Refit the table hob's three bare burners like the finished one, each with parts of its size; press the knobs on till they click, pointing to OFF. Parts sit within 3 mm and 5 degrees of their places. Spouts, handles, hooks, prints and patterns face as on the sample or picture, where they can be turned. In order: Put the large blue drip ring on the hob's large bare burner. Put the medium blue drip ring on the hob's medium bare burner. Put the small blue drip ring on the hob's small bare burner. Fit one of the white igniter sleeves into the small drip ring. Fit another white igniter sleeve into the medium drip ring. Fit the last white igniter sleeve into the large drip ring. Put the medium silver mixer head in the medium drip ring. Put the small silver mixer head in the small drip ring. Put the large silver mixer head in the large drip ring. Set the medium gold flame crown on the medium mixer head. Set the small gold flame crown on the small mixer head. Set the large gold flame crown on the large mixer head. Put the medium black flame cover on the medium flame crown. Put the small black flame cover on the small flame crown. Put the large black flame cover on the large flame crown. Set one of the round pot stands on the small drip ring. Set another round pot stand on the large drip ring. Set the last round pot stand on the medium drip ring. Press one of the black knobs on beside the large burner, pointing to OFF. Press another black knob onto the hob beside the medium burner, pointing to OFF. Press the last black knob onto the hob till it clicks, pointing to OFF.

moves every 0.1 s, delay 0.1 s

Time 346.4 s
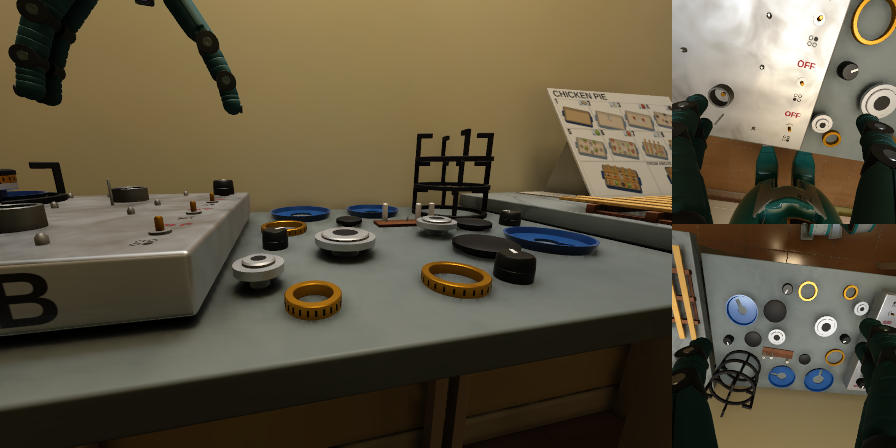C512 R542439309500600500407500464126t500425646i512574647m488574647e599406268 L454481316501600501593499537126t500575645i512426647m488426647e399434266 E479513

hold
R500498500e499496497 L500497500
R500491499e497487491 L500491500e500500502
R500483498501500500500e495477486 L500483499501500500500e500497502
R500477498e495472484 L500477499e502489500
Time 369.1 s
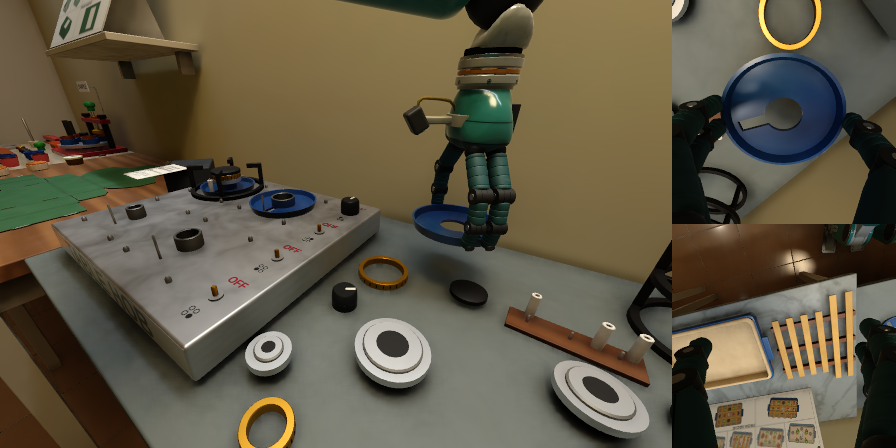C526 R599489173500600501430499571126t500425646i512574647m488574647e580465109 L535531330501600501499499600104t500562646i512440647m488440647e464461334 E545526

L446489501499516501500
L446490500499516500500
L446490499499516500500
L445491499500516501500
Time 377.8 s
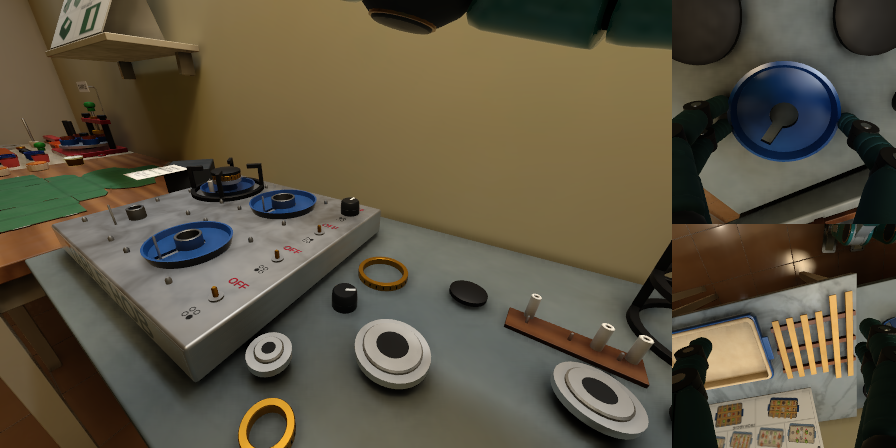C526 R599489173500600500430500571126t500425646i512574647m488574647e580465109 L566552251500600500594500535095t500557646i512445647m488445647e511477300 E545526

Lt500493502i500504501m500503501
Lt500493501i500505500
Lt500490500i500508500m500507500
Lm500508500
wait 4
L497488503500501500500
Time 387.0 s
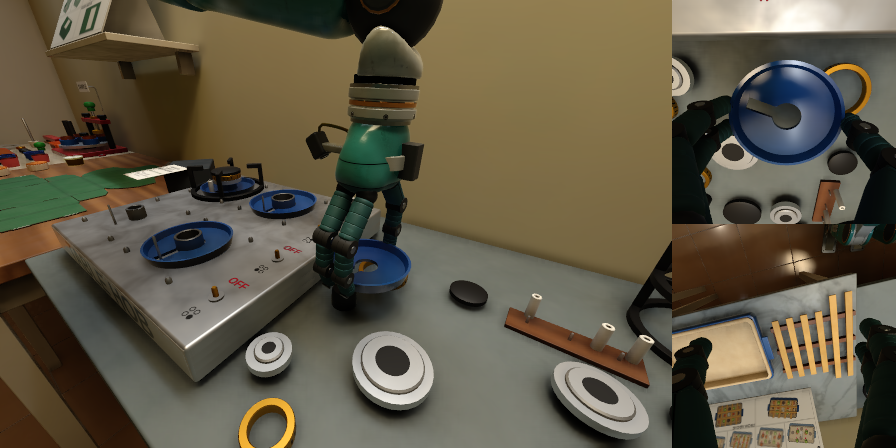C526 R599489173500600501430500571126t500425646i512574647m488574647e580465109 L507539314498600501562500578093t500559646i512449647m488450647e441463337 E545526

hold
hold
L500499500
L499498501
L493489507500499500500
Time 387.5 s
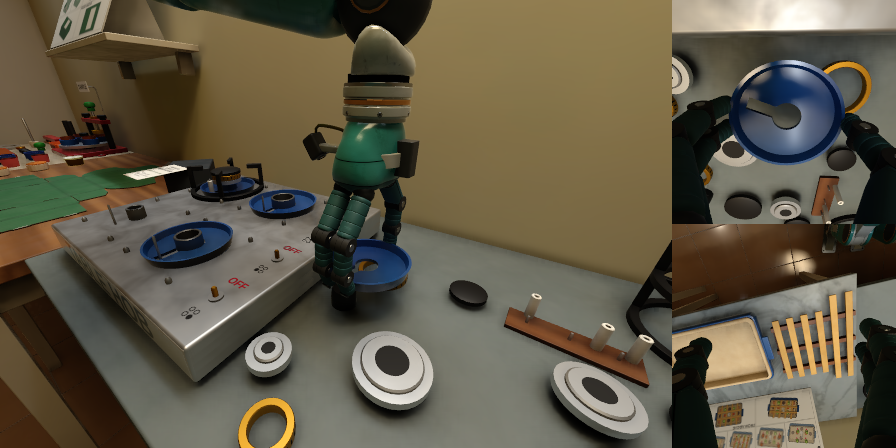C526 R599489173500600500430500571126t500425646i512574647m488574647e580465109 L507539314500600500562500578093t500559646i512449647m488450647e438462337 E545526

L486479515500498500500
L476476525500497501500e469479494
L469477532500497501500e463479491
L466480537500497501500e461481488
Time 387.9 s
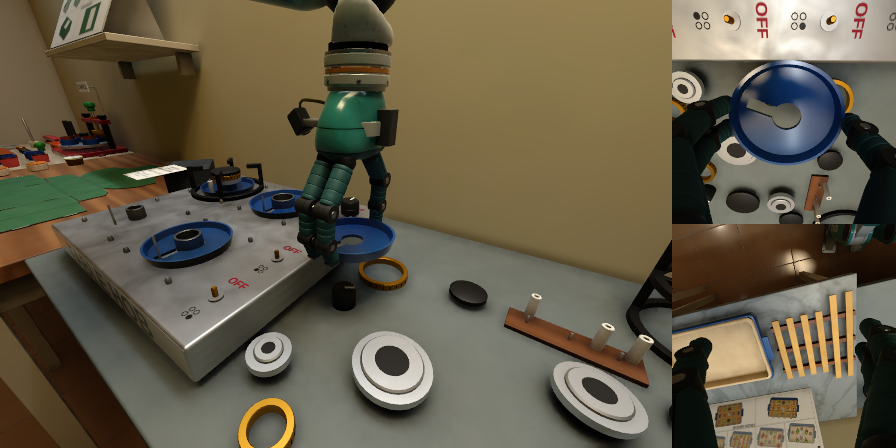C526 R599489173500600500430500571126t500425646i512574647m488574647e580465109 L501532321499600500560500580093t500559645i512449647m488450647e430457335 E545526

L464485538500497501500
L464486539501497501500
L464489538500497501500
L464488539501497501500
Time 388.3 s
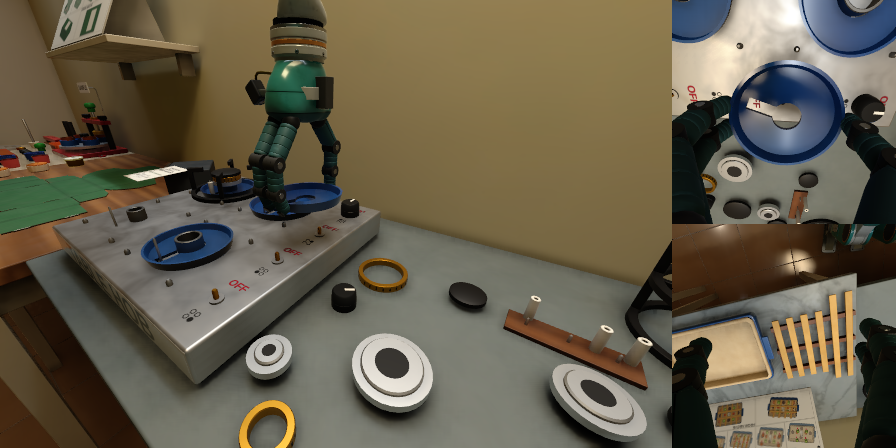C526 R599490173500600500430500571126t500425646i512574647m488574647e580465108 L486525337498600500556501583093t500559645i512449647m488450647e414451330 E545526

R500500500 L463490539501497501500
L464491539501497501500
L463492539500497501500
L463493540500498501500
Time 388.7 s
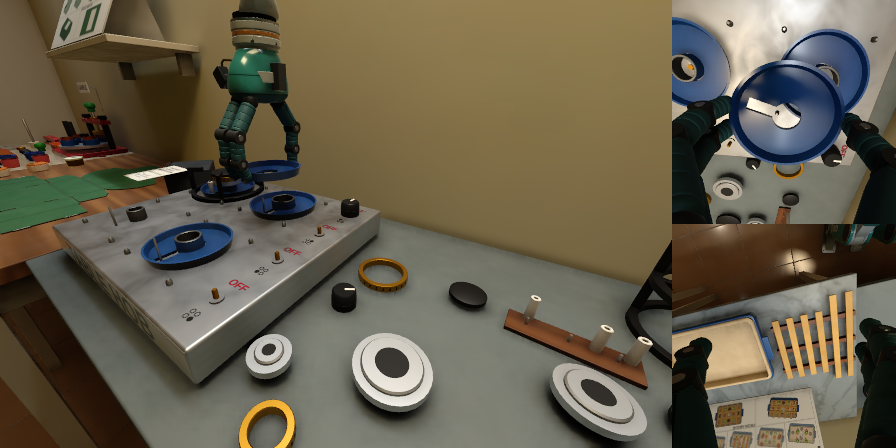C526 R599490173500600500430500571126t500425646i512574647m488574647e580465108 L470520354497600501553500585093t500559645i512449647m488450647e404448324 E545526

L464494540501497501500
L464497539501497501500
L463499539501497501500
L464503538501497501500
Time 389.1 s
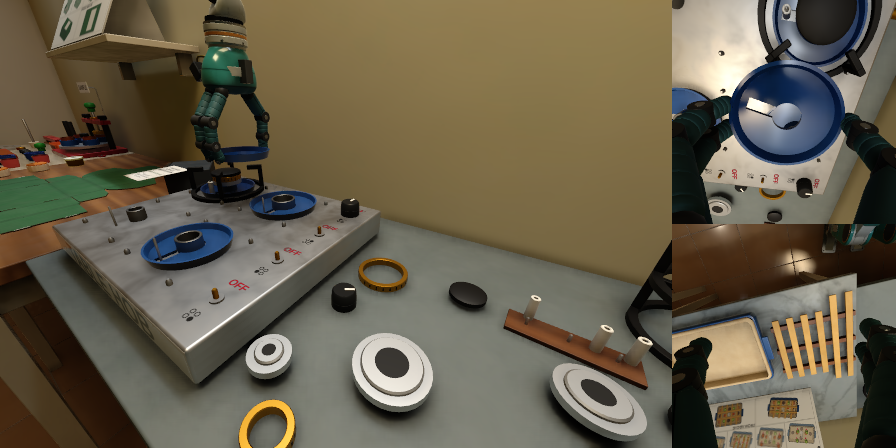C526 R599490173500600500430500571126t500425646i512574647m488574647e580465108 L454518371496600501549501587093t500559645i512449647m488450647e401447322 E545526

L467506536501497501500
L475513527501498501500
L485517516501498501500
L494512507
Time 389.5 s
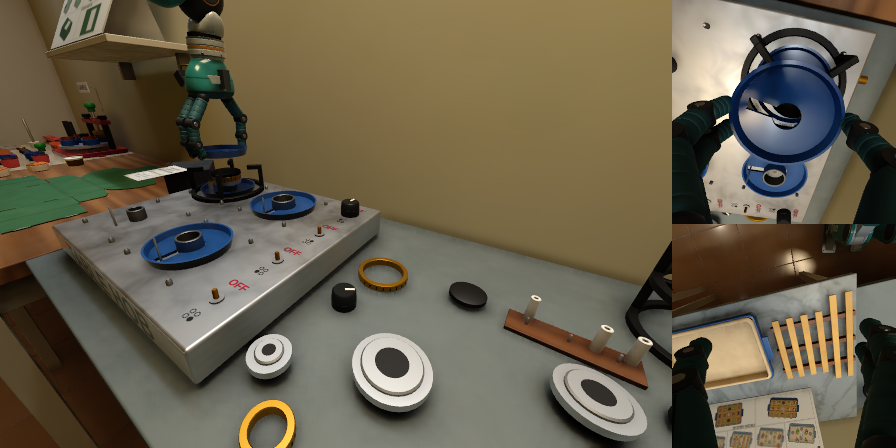C526 R599490173500600500430500571126t500425646i512574647m488574647e580465108 L440521386495600501546501589093t500559645i512449647m488450647e402450324 E545526

hold
L500500499501500500500
hold
L500500500
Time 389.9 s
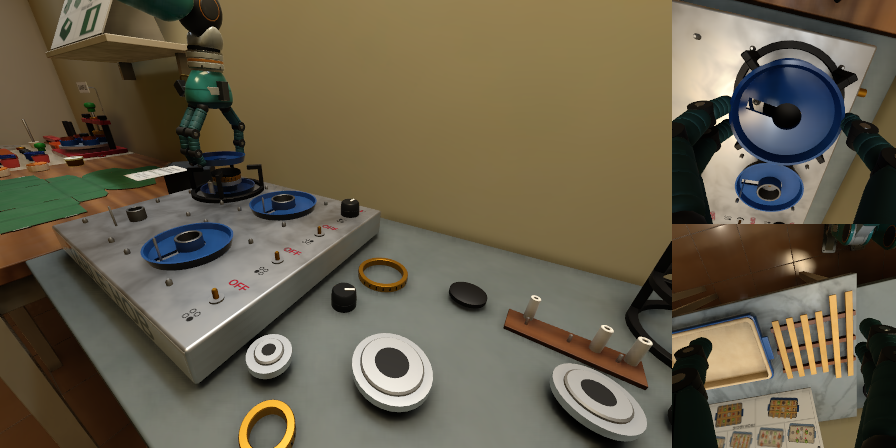C526 R599490173500600500430500571126t500425646i512574647m488574647e580465108 L438524388495600502544501590093t500559645i512449647m488450647e403451324 E545526

hold
B497496504
B493488512
B488480521
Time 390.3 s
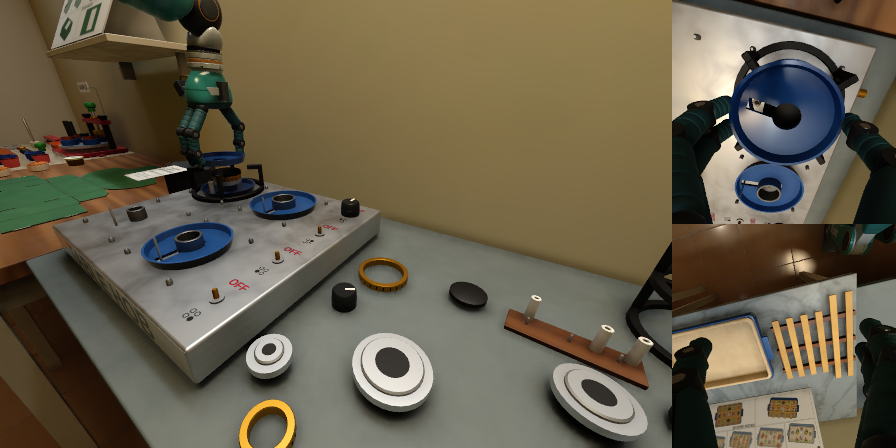C526 R599490173500600500430500571126t500425646i512574647m488574647e580465108 L438525388495600502544500590093t500559645i512449647m488450647e403451324 E545526

B484474527
B482470531
B481468533
B482469532
